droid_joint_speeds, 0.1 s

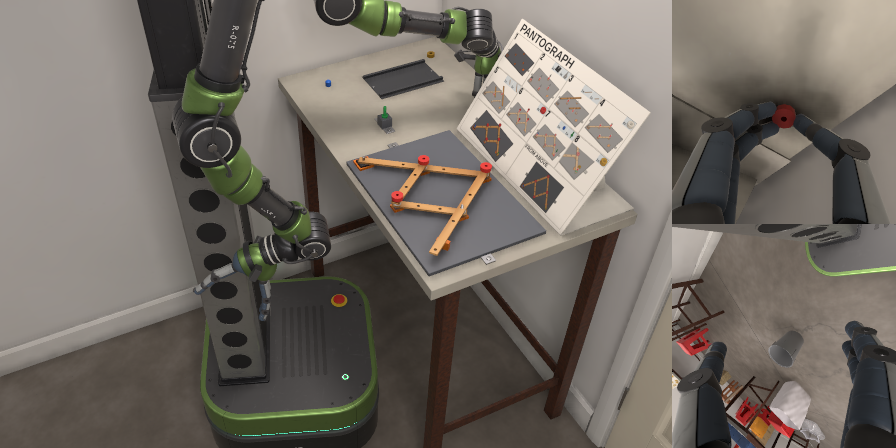R joints -14 -29 63 11 -105 14, -81 -238 718, -52 -11 -85, 85 -6 -52, 126, tips 0 -75 146, 12 74 147, -12 74 147. L joints 4 10 66 -35 -51 -110, 565 296 819, 8 -6 -99, 57 82 0, 16, tips 0 18 144, 12 -17 147, -12 -12 145. Torso joints 779. Base. Camera 125 -1244 1869, 2 73 -69, 100 -6 -4

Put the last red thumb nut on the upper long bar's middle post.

[0.00, 0.00, 0.00, 0.00, 0.00, 0.00, 0.00, 0.000, 0.000, 0.000, 0.000, 0.000, 0.000, 0.000, 0.000, 0.000, 0.00, -0.07, 0.29, 0.10, -0.18, -0.16, 0.99, 0.000, 0.000, 0.000, 0.000, 0.000, 0.000, 0.000, 0.000, 0.000, 0.000, 0.000, 0.000, 0.00]
